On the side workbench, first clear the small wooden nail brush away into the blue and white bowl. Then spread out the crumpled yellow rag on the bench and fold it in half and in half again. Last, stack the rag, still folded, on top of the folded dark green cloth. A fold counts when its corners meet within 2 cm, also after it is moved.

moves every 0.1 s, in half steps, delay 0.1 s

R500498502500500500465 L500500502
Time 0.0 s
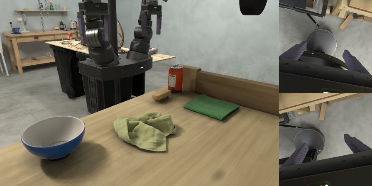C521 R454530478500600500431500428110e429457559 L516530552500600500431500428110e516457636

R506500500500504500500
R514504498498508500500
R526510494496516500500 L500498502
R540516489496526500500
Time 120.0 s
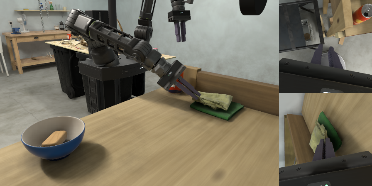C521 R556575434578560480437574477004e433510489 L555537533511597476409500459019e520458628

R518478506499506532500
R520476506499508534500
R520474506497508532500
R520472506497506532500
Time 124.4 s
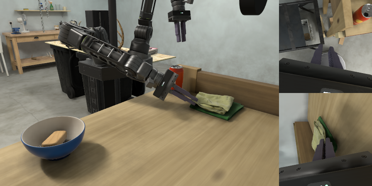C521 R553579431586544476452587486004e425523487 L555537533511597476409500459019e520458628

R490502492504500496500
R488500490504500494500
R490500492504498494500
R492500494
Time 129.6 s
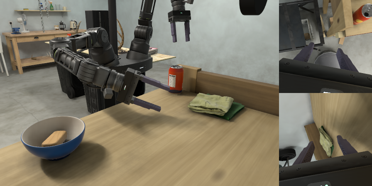C521 R522570416594534494466594502069e411539490 L555537533511597477409500459069e520458628

R526514524500512506500
R543524537500518510500
R551530545502524512500
R551528545502524512496
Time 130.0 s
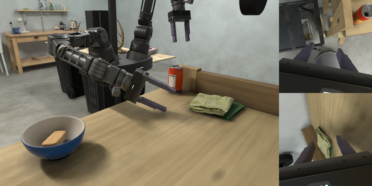C521 R529575421591539484461592507065e408535491 L555537533511597477409500459069e520458628

R549524537502520510500
R544518525502514508496
R544520521502508506500
R542520517502504504496
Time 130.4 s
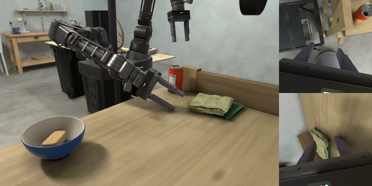C521 R537578427584546472456589514056e413520490 L554536533511597477409501459069e519458628

R544522515
R532516509502500500496
hold
R518512502500500496496
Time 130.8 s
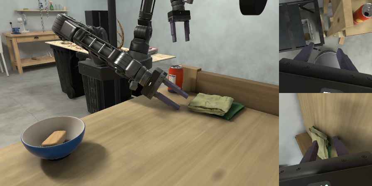C521 R542579429583548471454588516046e419515490 L555536534511597477409500459069e520458628

R512512502 L500500498
R508508500498500498496
hold
R508504500500498498500
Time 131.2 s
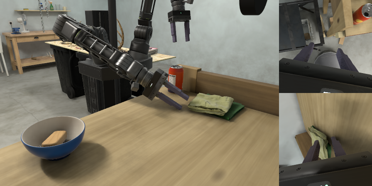C521 R542580429583548471455588515036e419515490 L555536533511597477409500459069e519458628

L502500504
hold
R508504500500500500500
R510504500502500510500
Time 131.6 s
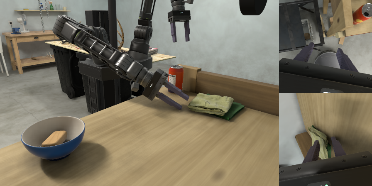C521 R543580429583548471455588516036e419516490 L555537533511597477409500459069e520458628

R514504500506498520500
R518504498510498526500
R518504496510500528500
R520504496508500526500 L500498502
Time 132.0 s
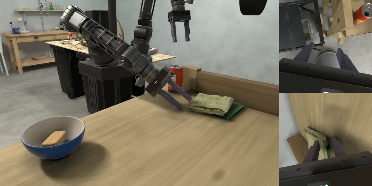C521 R545581429575562475442579520037e429507491 L555537533511597477409500459069e520458628

R518504496504500520500
R514502498502500510500
R512500498
R512498498
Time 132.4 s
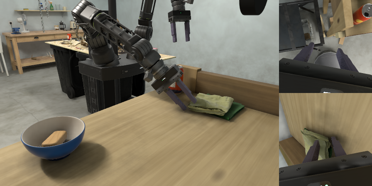C521 R548582428567571477433570523037e441502493 L555536533511597477409500459069e520458628

R512498498498500496500 L500500502
R508492500496502486500
R504486500492504476500
R502484498487504468500
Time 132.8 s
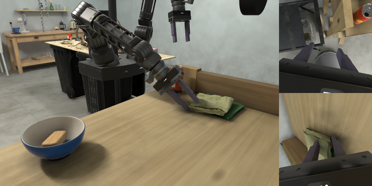C521 R550581427571566475438575522037e440503492 L555537533511597477409500459069e520458628

R502484496487504466500
R504488496490502474500
R506490498494500484500
R504494500496500492500
